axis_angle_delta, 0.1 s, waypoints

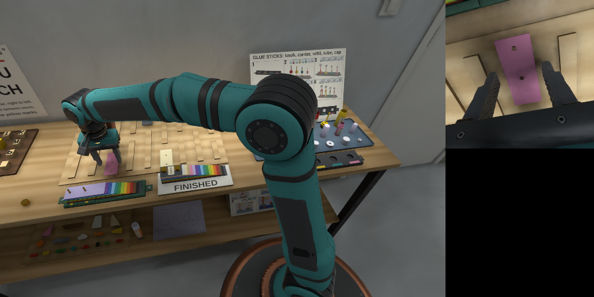R 548 556 822, 0 -1 -100, 8 100 -1, 54. Camera -89 344 1448, 67 -21 -71, -27 -96 2

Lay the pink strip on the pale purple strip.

position: 0.0 0.0 -1.3; rotation: 0.21 -0.53 -0.82 0.3
